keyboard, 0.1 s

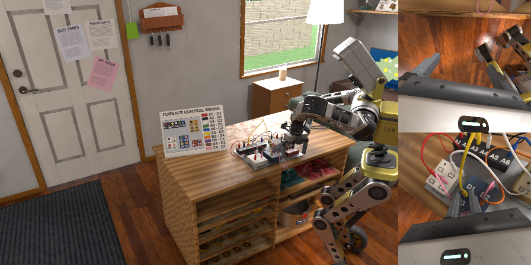R 413 915 1533, -66 71 26, 37 0 93, 20. L 459 820 1328, 0 100 0, 97 0 26, 110. Base. Camera 990, -2 45 89, 100 5 0

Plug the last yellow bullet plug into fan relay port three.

R> d1 r15 k3 e2 l2
